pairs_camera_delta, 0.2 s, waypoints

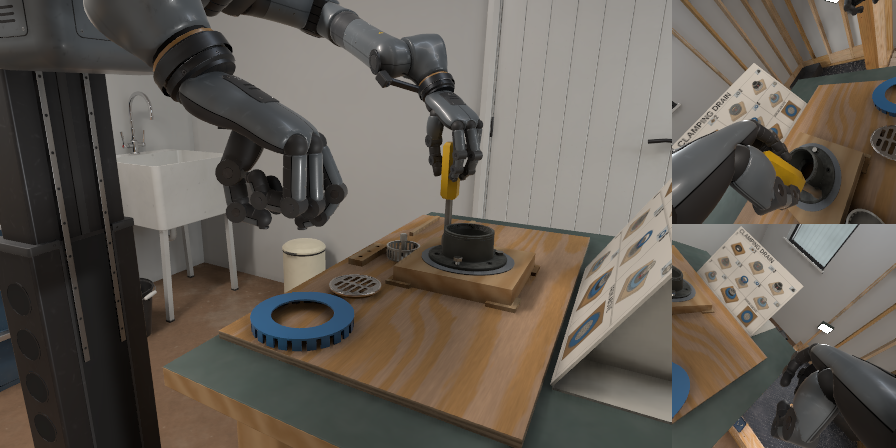R -47 6 405, 1 96 27, 96 6 -26, 9, tips 17 29 107, 25 64 109, 6 44 75, -13 40 67. L 195 -94 805, 0 96 28, -48 -24 84, 33, tips 17 -22 124, 26 -71 125, 6 -72 125, -13 -40 66. Base. Camera 319, 0 -96 -27

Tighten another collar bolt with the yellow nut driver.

R: position x=+0 y=+0 z=+0 grip=+1 thumb thumb_x=+0 thumb_y=+0 thumb_z=+0 index index_x=+0 index_y=+0 index_z=+0 middle middle_x=+0 middle_y=+0 middle_z=+0 ring ring_x=+0 ring_y=+0 ring_z=+0 | L: position x=+1 y=+0 z=-2 rotation rx=-0.6 ry=-18.7 rz=-5.8 grip=-1 thumb thumb_x=+0 thumb_y=+0 thumb_z=+0 index index_x=+0 index_y=+0 index_z=+0 middle middle_x=+0 middle_y=+0 middle_z=+0 ring ring_x=+0 ring_y=+0 ring_z=+0 | base forward=+0 left=+0 turn_left=+0.0
